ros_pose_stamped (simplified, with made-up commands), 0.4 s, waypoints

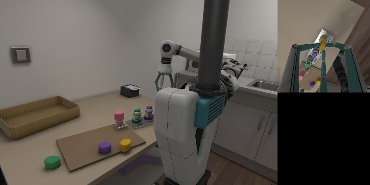R 409 -428 146, 1 0 -100, -98 18 -1, 23, tips 0 -21 199, 14 7 198, -15 8 198. Camera -140 418 497, 62 -71 -32, -74 -67 6
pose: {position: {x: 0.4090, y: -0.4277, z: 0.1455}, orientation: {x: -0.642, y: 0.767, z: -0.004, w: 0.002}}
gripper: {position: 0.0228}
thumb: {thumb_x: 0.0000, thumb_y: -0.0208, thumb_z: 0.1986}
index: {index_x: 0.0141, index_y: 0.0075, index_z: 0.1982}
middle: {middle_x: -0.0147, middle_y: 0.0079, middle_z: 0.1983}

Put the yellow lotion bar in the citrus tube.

pose: {position: {x: 0.4089, y: -0.4277, z: 0.1102}, orientation: {x: -0.642, y: 0.766, z: -0.004, w: 0.003}}
gripper: {position: 0.0081}
thumb: {thumb_x: 0.0000, thumb_y: -0.0094, thumb_z: 0.1955}
index: {index_x: 0.0059, index_y: -0.0010, index_z: 0.1943}
middle: {middle_x: -0.0056, middle_y: -0.0012, middle_z: 0.1943}
